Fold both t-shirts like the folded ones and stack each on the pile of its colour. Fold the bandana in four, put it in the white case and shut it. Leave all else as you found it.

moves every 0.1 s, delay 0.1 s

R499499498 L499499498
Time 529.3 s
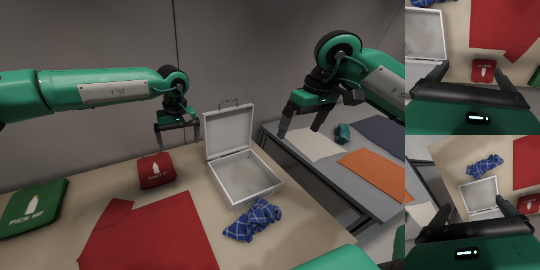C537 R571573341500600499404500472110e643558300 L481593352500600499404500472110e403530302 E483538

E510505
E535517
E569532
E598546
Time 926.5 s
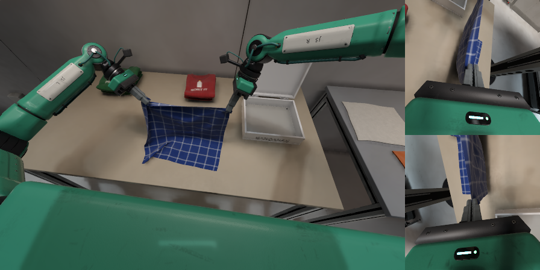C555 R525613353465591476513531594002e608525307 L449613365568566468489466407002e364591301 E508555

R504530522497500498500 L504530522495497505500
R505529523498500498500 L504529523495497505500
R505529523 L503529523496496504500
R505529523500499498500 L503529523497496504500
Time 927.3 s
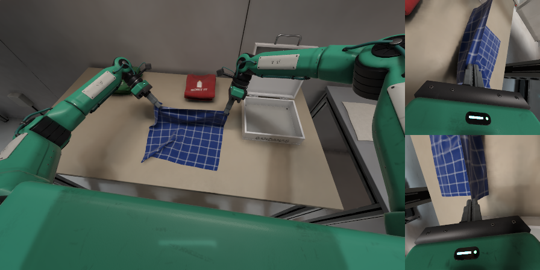C555 R528639374470591471514534593002e594548319 L452639385564569466502454411002e382598315 E508555

R505528525503500498500 L503528525499497504500
R505528526503499498500 L504527526500496503500
R506527526504499497500 L504528525502496503500
R505527525506500497500 L503527524503496504500
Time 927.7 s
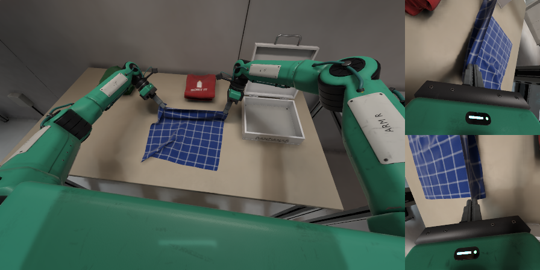C555 R529651385472592474513531594002e583560322 L453651397563570468508452412002e395599323 E508555

R505524522507500497500 L503524522503496504500
R505521518507500497500 L503521519504497503500
R504516514506500497500 L502515514504498502500
R504511510505500498500 L501510509503498502500
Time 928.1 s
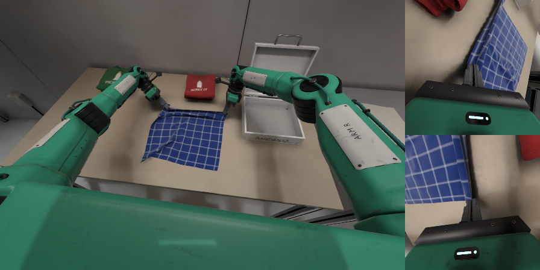C555 R531662395476595482514522596002e573571323 L455662406562574473514456411002e409598329 E508555

R503504505 L500504503
hold
L500498498
hold
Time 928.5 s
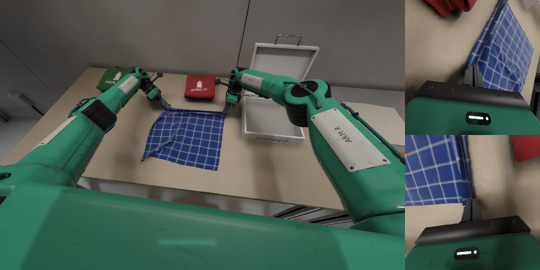C555 R531664397476596485514519597002e569575322 L455664408562575476515458411002e414597331 E508555

R502498498
hold
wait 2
R503496502502500499500 L501496502502499501500
R504495508505500498500 L502495507504498501500
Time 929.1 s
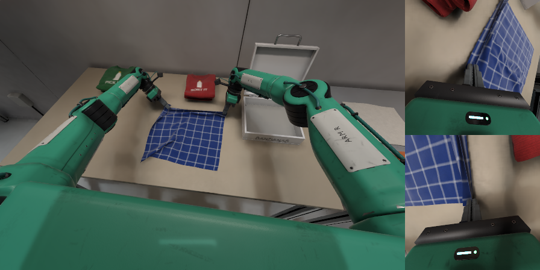C555 R531664397476596485514519597002e569575322 L455664409562575476515458410002e415597331 E508555

R504494514509500497500 L502494513506496500500
R504495518511500497500 L503495517507495500500
R505498517512500497500 L503498517507495500500
R505500515511500497500 L502500514507495500500
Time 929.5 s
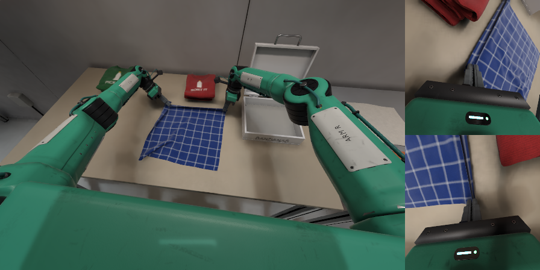C555 R532663403480598494514509599002e568573323 L456663414563576484520465409002e417596333 E508555

R504500511509500497500 L502501509506496500500
R502500507506500498500 L501500505504497500500
R502499503504500499500 L500499501
R503498500
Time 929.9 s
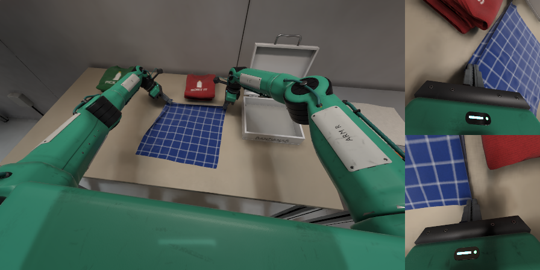C555 R533664408483598506514496599002e569573323 L457665420564577493524471407002e419595333 E508555

hold
hold
L500497497
hold
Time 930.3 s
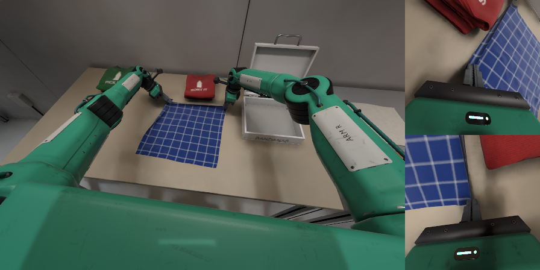C555 R533665409483598508514495599002e569572323 L457665420564577494525472407002e420595334 E508555

L500497497501500500500
hold
R502497498500500500522 L500497496500499500524
hold
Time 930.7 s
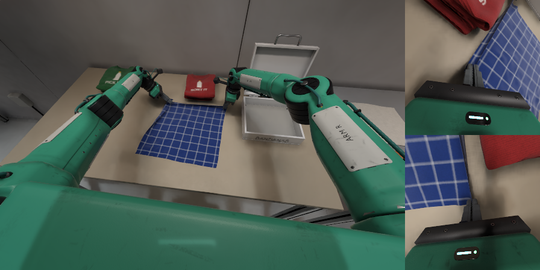C555 R533665409483598508514495599002e569572323 L457665421564576494524472407002e420595334 E508555

hold
hold
hold
hold
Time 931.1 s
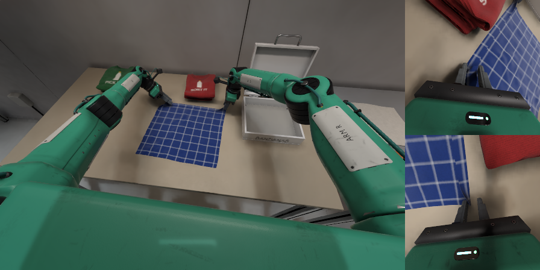C555 R533664409483598507514495599024e569572323 L456665421564576495525472407026e419595333 E508555

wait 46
R501497498501500499503 L500496497501501501500
R502493499 L497492499
R503487500500501499505 L492486500501501502504
R503481500 L488479501502502505500
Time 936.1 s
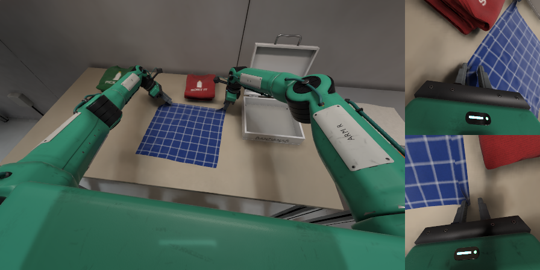C555 R533663409484598508514494599027e570571323 L456664421564577494525473407026e420594334 E508555

R502476498500500498503 L484475500503503507505
R501473495500500497500 L483472497504504507500
R500474491 L484473494504504507500
R500476489499500498500 L487476492504503507500
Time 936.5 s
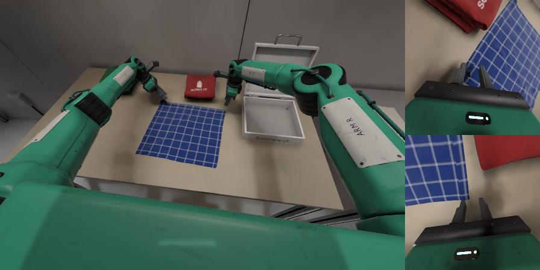C555 R534655409487599508515494599032e572564324 L449655422557582495523479405032e410591333 E508555

R500481489499500498500 L491480492504502507500
R500486491500500498500e505493499 L493485493503502506500
R500490493500500499503e505499499 L496489494502502503500
R501495495e501503500
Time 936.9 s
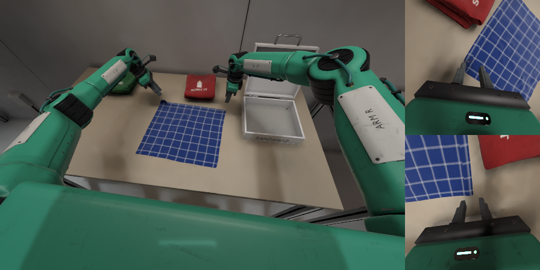C555 R534646406490599507515494599032e577555324 L445646420548588498521486403032e399589329 E508555

Re497503500 L500498498
hold
L501498498500500501500
hold
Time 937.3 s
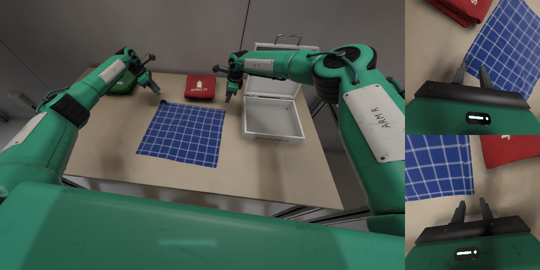C555 R533646405490599507515495599035e578554323 L444646419548588498520487403032e397589329 E508555

L501498498
hold
hold
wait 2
R501498498 L502498498
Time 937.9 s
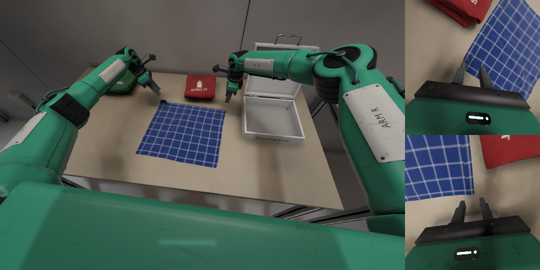C555 R533646405490599507515495599035e578554323 L444645419547588498520487403032e397589329 E508555

hold
hold
hold
L501501494500502502500
L502504487501504505500
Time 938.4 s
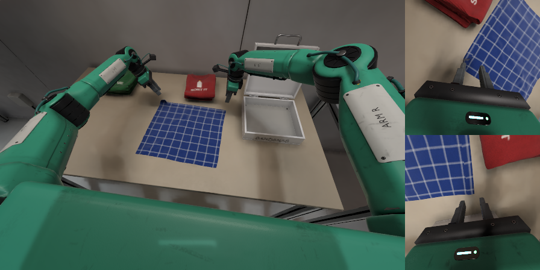C555 R534645405490599507515495599035e578554323 L444645419547588498520487403032e397589329 E508555

L503510481502506508500
L503514478502507510500
L504518478502508510500
L504521482502509510500
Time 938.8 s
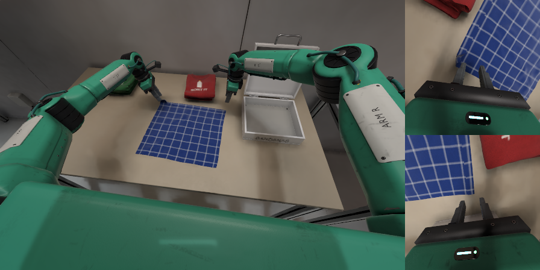C555 R534645405490599507515495599035e578554323 L445651411535593497512492401032e393590326 E508555

L504525487502509509500
L504526491502508508500
L502524498502505506500
L500520506502503504500
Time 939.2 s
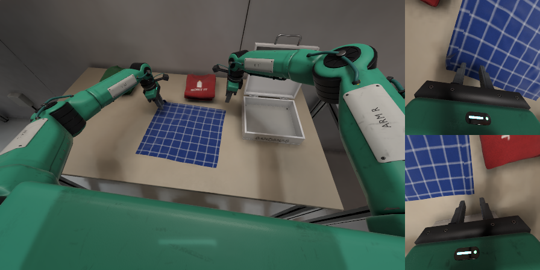C555 R534645405490599507515495599035e578554323 L446662407523597496501496400032e393593325 E508555

L498512516
L496505524
L496500528
L496497526
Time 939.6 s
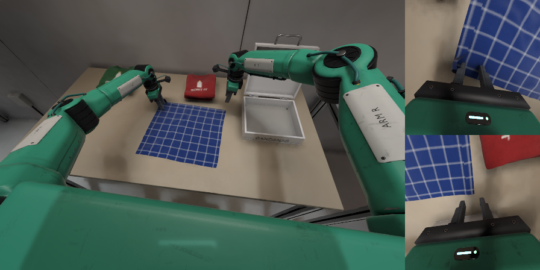C555 R534645405490599507515495599035e578554323 L445667415521598497499497400032e402594329 E508555

L495490521
L494484515
L495480508
L496478503
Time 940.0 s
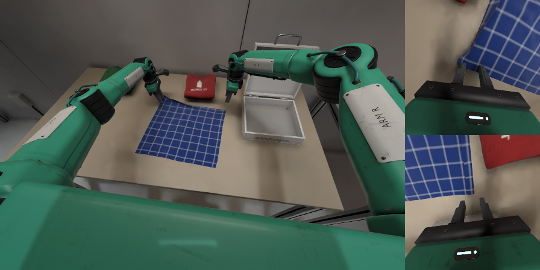C555 R533645405490599507515495599035e577554323 L442663424521598497499497400032e415589335 E508555

L498481499
L499486498
L500492498
hold
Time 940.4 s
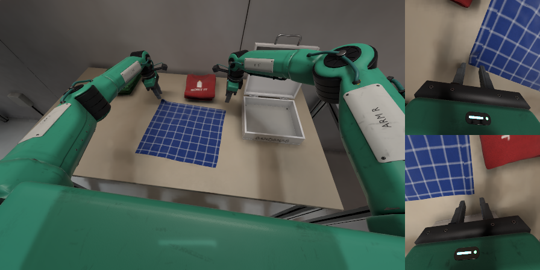C555 R533645405490599507515495599035e578554323 L441657425521598497499497400032e413586335 E508555

hold
hold
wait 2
R500496490 L503494490500501500503
R500494481 L506488481500502501504
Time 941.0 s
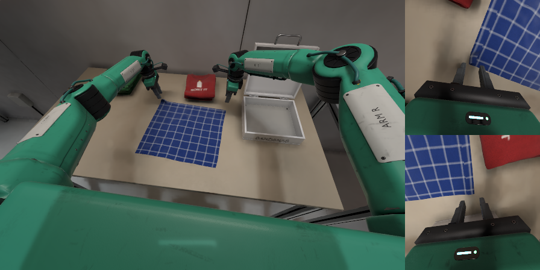C555 R533645404490599507515495599035e578554323 L442656425521598497499497400033e413586335 E508555

R501491470500500499500 L509482469501502501500
R501490461499501499503e525483493 L512478461501502501500
R502491457e526483492 L513479457500502501500
R504493456e528488491 L514481457500502501500
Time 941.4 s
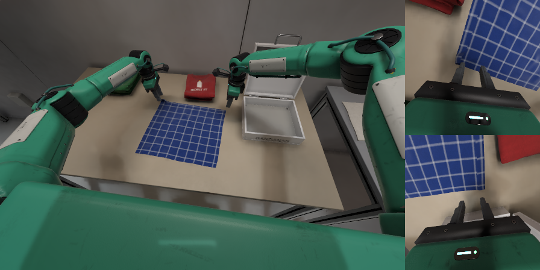C555 R533642391491599506516495599038e586545321 L445649412519598498496498400036e397587329 E508555

R506495457499500500500e528492490 L515486456500503501500
R506496456498501500500 L515489455500503501500
R507498456 L515493455500503501500
R508500455e523494489 L514497454500502501500
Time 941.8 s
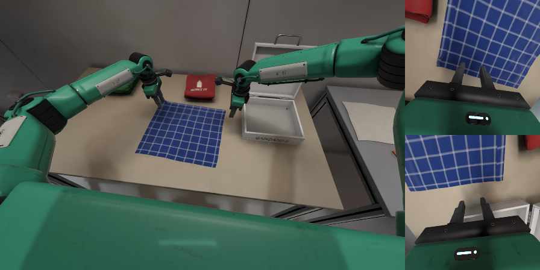C555 R535640373492600505516496599038e598539316 L451644393517599498492499400036e384586322 E508555

R511502455499500500500e527502488 L515500454500502501500
R513503456498501500500e525501488 L516500454500503502500
R515504457e528508487 L516501454500503502500e492507490
R516506456499501499500e528511486 L515502454500503502500
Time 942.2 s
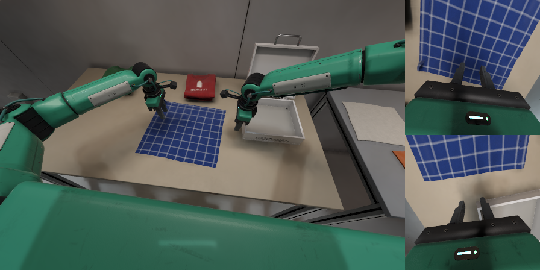C555 R540642355492600504517497598038e609536311 L457644374514599498488500401036e377587317 E508555

R518509456499501499500 L515503455500503502500
R519510457e528514483 L515504455500503502500
R520511458498501500500e530516481 L515507455500503503500
R521511459e530519479 L515508457501503503500
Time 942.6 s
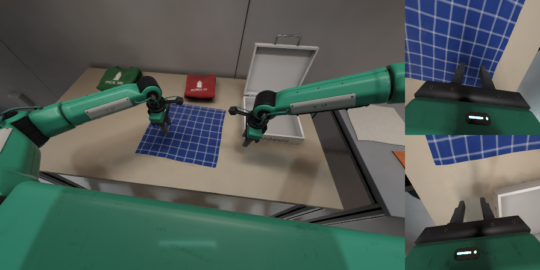C555 R547645337493600503518498598038e621540304 L462646355511599498484500401036e374590313 E508555

R520511464e528521479 L514508462501502502500
R518511468499500500500 L511508467500502502500
R514508476 L508507475
R509506484e510510490 L505506482500501501500
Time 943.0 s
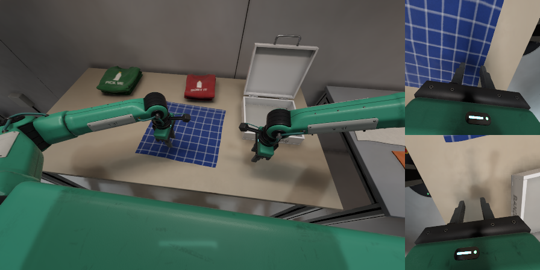C555 R554650322493600502519500598038e633548295 L467650340507600499481501402036e374593312 E508555

R504503492e506510494 L503502490
hold
R500499499
R500499499500501500500
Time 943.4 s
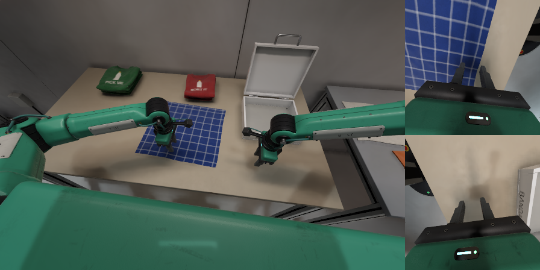C555 R556651320493600501519500598038e636550291 L468651337507600499481501402036e375594312 E508555

hold
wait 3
L499500500
R499500500 L499501500
hold
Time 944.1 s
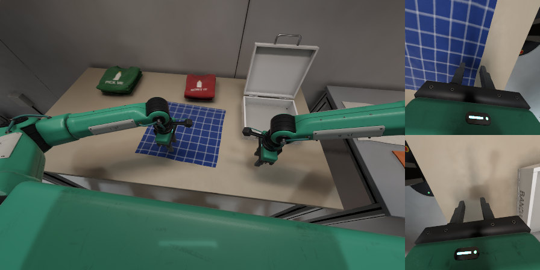C555 R556651319493600501520500598038e636550291 L468651337507600499481501402036e375594312 E508555

hold
hold
B500504500
B500514500
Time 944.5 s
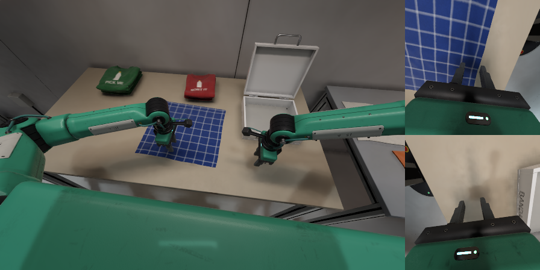C555 R556651320493600501520500598038e636550291 L468651337507600499481501402036e375594312 E508555

B500529500
B500543500
B500553500
B500558500
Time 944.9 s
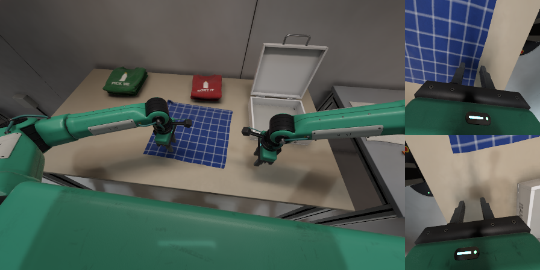C555 R555651320492600502520500598038e637550292 L467651337507600499481501402036e376594311 E508555

B500559500
B500554500
B500545500
B500533501
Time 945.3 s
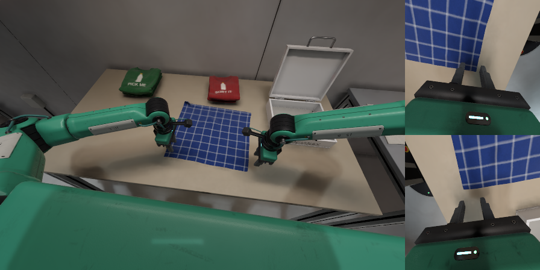C555 R556651320493600501520500598038e639550291 L469651337507600499481501402036e378594311 E508555

B500518501
hold
hold
hold
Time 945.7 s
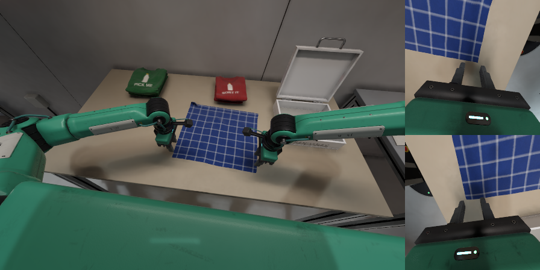C555 R557651320493600501520500598038e637550291 L469651337507600499481501402036e376595312 E508555

hold
hold
hold
hold
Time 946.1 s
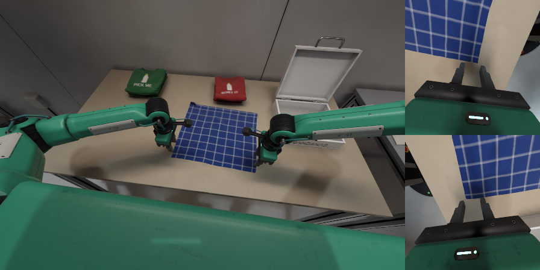C555 R556651320493600501520500598038e636550291 L468651337507600499481501402036e375594312 E508555

hold
R501506498500500499500 L501506499500500502500
R501514497500500497500 L500514499500500503500
R501523497499500495500 L500523500500500504500
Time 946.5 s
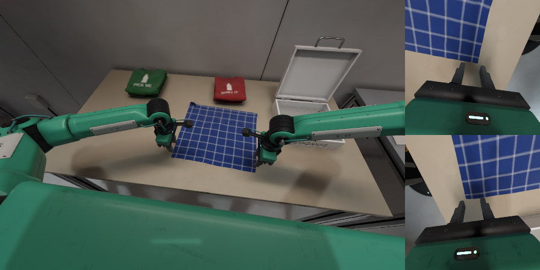C555 R556653320494600501520500598038e636551292 L468653337505600499481500402036e375595312 E508555

R502528497499500495500e493527507 L500528500501501504500e506508502
R502528497e497530503 L500529499501501503500e509512500
R501525497500500499500 L501525499
R500519499 L500518499500500501500
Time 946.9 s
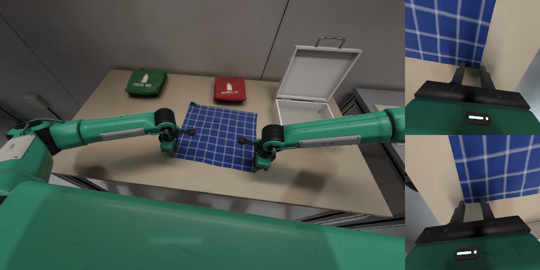C555 R557665318499600500520500598038e633560294 L468665337500600500480500402036e379599312 E508555

R500513499 L499512499
R500506499 L500506499
hold
hold
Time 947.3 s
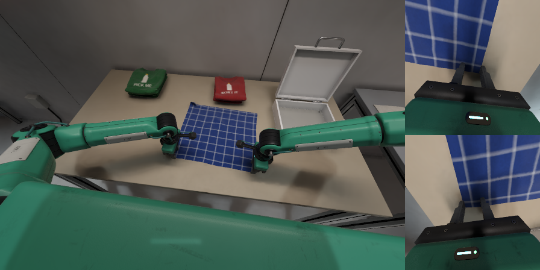C555 R557669319500600500520500598038e632564296 L468669338500600500480500402036e380602312 E508555

hold
R500501500500500500496 L500501500500500500497
R500501501500500500490 L500501500500500500492
L500501501
R501501501500500500496 L501501501500500500495
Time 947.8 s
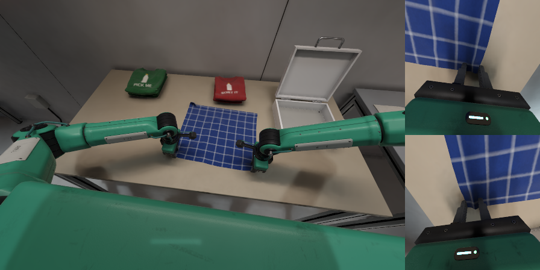C555 R557669319500600500520500598028e632564296 L468669338500600500480500402029e380602312 E508555

R501501501 L501501501
R501501501500501500495 L500501501500500500495
R501501501 L500501501
R501501501501500500496 L500501501500499500496
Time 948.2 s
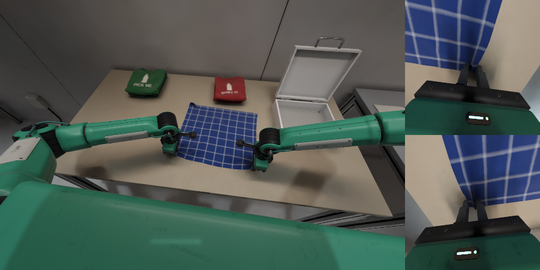C555 R557669320500600500520500598019e632564296 L469669338500600500480500402019e380602312 E508555

R500501501 L500501501
R500501501500500500495 L500501501501500500495
L500501501
R501501501500500500497 L500501501500500500497
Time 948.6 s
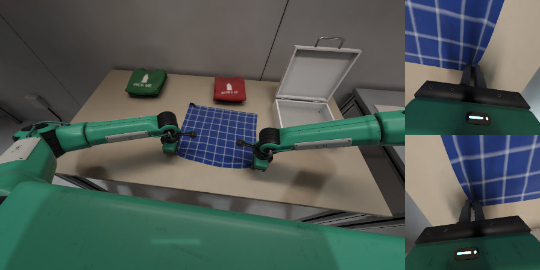C555 R557669320500600500520500598010e632564296 L469669339500600500480500402010e380602312 E508555

R501501501 L500501502
R501501501500500500495 L500501501500500500495
L500501501
R500501501
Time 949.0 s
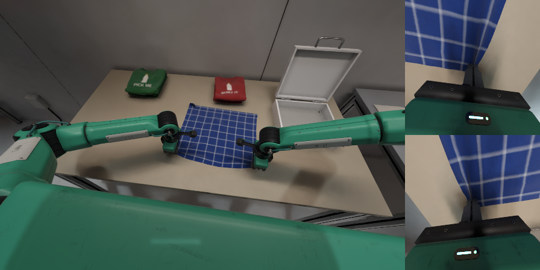C555 R557669321500600500520500598002e632564296 L469669340500600500480500402002e381602313 E508555

hold
hold
L500501500
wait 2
R500493500 L500493501
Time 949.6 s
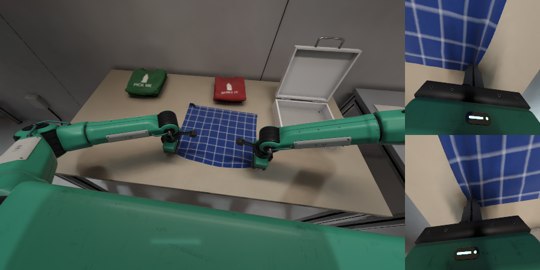C555 R557669321500600500520500598002e631564296 L469669340500600500480500402002e381602313 E508555

R500483501500501500500 L500484501
R500471501 L500472501
R500464501e506478496 L501464499
R500460501501500501500e506476494 L501459499501500499500e500493504
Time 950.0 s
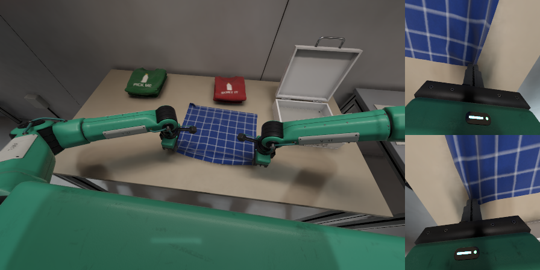C555 R557661322500600500521500598002e633560295 L469661340500600500480500402002e380599313 E508555

R500460501502499501500e508477491 L500460498501500498500e494484504
R500460501503499502500e510480488 L500460498501500497500
R500461500503499503500e511481486 L500460498502499496500
R501461500503499504500e511483484 L500461497502499496500
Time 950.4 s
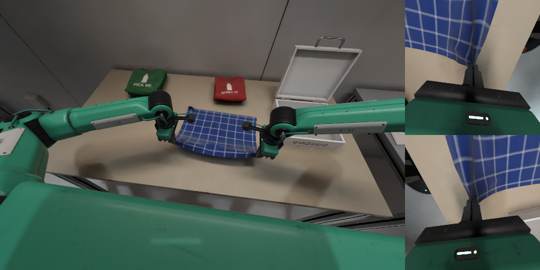C555 R557644323497600503520497598002e637550291 L469644340504600502480503402002e378592315 E508555

R500460500503499504500e509482485 L500460497502499496500
R500461499502499504500 L500460496500499496500
R500461498501499503500 L500461496499499496500
R500461497500498503500 L500461495499499496500
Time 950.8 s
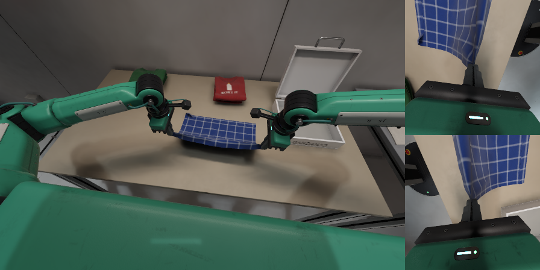C555 R557627323491599507519495598002e642543283 L469627339510599504482505402002e374586315 E508555

R499461497500498504500 L499461494500499496500
R499462495501499504500e508487484 L499461492500500496500
R499461493501499504500e508486483 L499462490499500496500
R499461493501499504500e507488484 L499462490499499496500
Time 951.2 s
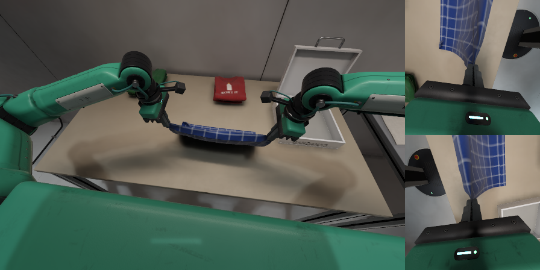C555 R557611321486599508517495598002e645537276 L469611337515599503483506402002e372580316 E508555

R499462493500499504500e506489485 L499462490499499495500
R499462493500499505500 L499461491499500495500
R499461493500499505500 L499461491498500495500
R500462492499499505500 L499461490497499496500
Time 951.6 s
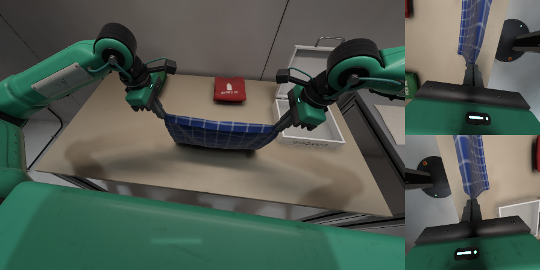C555 R557595319479597508516495599002e648532269 L468595333522597502484506401002e371574316 E508555

R499463492499500505500 L499462490497499496500
R499466492498500505500 L499466491497500496500
R499470492498499504500e501492492 L498471492497500496500
R499477494499499503500 L499477493497500497500
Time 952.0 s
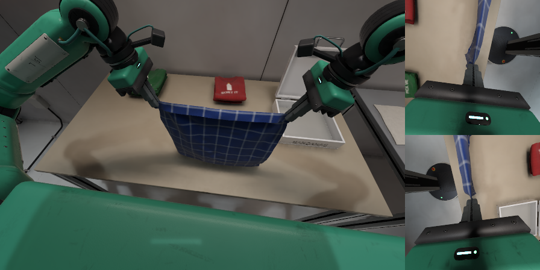C555 R556580316472596506515498599002e650530263 L468580329528596498485502401002e370568317 E508555

R499484495499500502500 L499484495498500498500
R500492497 L500492497
R500497499
hold
